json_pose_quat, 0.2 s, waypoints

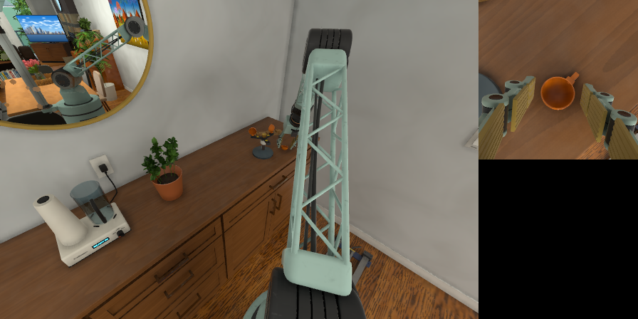R 620 -860 43, 32 -22 -92, -74 -66 -10, 70. Camera 42 149 778, 56 -56 -61, -70 -71 0
{"arm": {"position": [0.620, -0.860, 0.043], "rotation": [0.033, 0.890, -0.411, 0.194], "gripper": 0.070}}

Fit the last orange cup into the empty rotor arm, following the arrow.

{"arm": {"position": [0.620, -0.860, 0.041], "rotation": [0.034, 0.890, -0.411, 0.196]}}
